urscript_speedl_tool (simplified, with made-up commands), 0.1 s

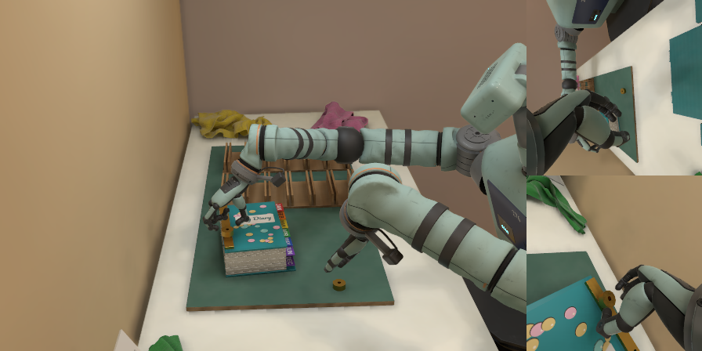R -99 700 1184, 0 100 0, -92 0 -39, 24, tips 14 14 91, 13 64 92, 5 37 60. L 101 598 892, -56 82 9, -46 -22 -86, 26, tips 13 -20 105, 20 -59 105, 6 -59 105. Base. Camera 800, -1 44 90, 100 3 0

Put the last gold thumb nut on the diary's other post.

right: speedl(in_tool([0.134, -0.130, -0.040, 0.00, 0.00, 0.00]), a=5)
right: rq_move(180)
right: set_thumb([0.000, 0.000, 0.000])
right: set_index([0.000, 0.000, 0.000])
right: set_middle([0.000, 0.000, 0.000])
left: speedl(in_tool([0.000, 0.000, 0.000, 0.00, 0.00, 0.00]), a=5)
left: rq_move(171)
left: set_thumb([0.000, 0.000, 0.000])
left: set_index([0.000, 0.000, 0.000])
left: set_middle([0.000, 0.000, 0.000])
set_base([0.000, 0.000, 0.00])
